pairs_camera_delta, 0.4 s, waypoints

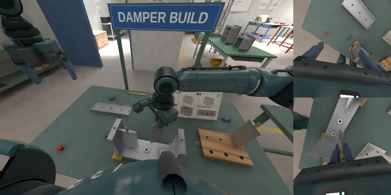R 52 110 404, 1 74 67, -54 -56 63, 13. L -338 -72 364, 0 74 67, 97 -17 18, 110. Base. Head 11 42. Camera 574, 0 -74 -67

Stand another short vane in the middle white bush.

R: position x=-50 y=+31 z=-14 rotation rx=+0.1 ry=+5.8 rz=+5.6 grip=-13 | L: position x=+0 y=+0 z=+0 | base forward=+0 left=+0 turn_left=+0.0
